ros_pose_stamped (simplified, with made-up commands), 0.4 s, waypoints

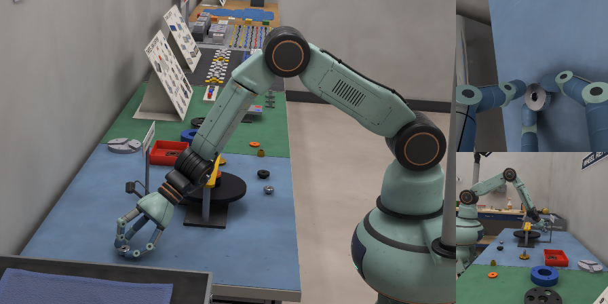R 643 155 882, 58 45 -68, -54 -42 -73, 23, tips 0 -16 143, 20 7 145, -20 8 145. Base. Camera 350 1487 1648, 5 -93 -36, -100 -7 6
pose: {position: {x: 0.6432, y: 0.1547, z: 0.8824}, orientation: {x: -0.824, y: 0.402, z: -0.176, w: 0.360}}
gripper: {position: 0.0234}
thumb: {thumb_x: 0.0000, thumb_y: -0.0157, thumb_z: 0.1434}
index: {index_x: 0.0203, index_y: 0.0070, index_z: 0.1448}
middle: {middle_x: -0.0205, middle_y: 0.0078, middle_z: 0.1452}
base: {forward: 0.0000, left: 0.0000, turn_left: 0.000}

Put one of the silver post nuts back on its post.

pose: {position: {x: 0.6431, y: 0.1546, z: 0.8847}, orientation: {x: -0.824, y: 0.402, z: -0.176, w: 0.360}}
gripper: {position: 0.0494}
thumb: {thumb_x: 0.0000, thumb_y: -0.0320, thumb_z: 0.1468}
index: {index_x: 0.0280, index_y: 0.0164, index_z: 0.1466}
middle: {middle_x: -0.0281, middle_y: 0.0166, middle_z: 0.1469}
base: {forward: 0.0000, left: -0.0001, turn_left: 0.000}
